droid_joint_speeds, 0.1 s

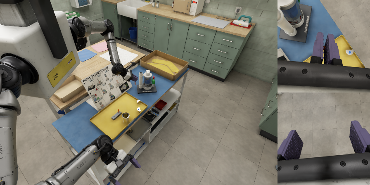R joints 56 57 -99 120 -2 -84 -69, 472 -312 324, 75 -34 -57, -41 -91 0, 94. L joints 15 75 -77 118 -26 -60 -62, 338 433 233, 74 25 -63, 33 -95 0, 7. Torso joints 611. Base. Camera 552 -516 1012, -14 71 -69, 98 19 0

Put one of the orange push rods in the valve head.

[0.00, 0.00, 0.00, 0.00, 0.00, 0.00, 0.00, 0.00, 0.18, 0.25, 0.20, -0.19, 0.54, 0.20, 0.03, 1.00, 0.000, 0.000, 0.000, 0.00]
